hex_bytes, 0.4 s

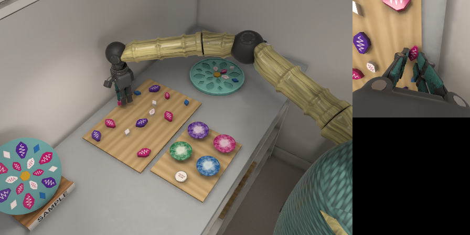R -221 965 999, 1 100 -1, -56 1 83, 22. Base. Camera 1823, 0 74 68, 100 0 0

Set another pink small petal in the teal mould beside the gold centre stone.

6FF7B26BE807809AF1FED800800800
